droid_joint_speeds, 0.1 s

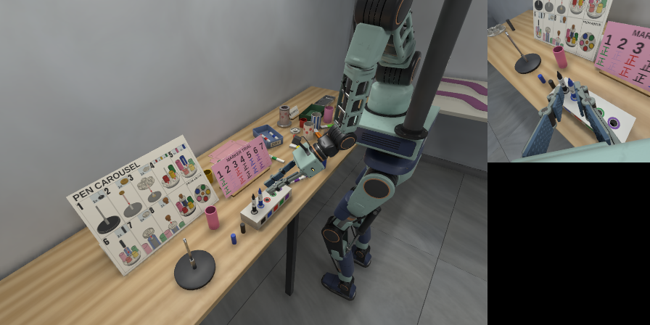R joints -91 49 -10 139 30 -56 10, 230 442 902, 55 58 -60, 75 -66 4, 23. Torso joints 432. Base. Camera -157 963 1491, 56 -57 -60, -75 -65 -8

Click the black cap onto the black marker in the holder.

[-0.08, -0.62, -0.31, -0.31, 0.09, 1.34, -0.89, 0.83, 0.000, 0.000, 0.000, 0.00]
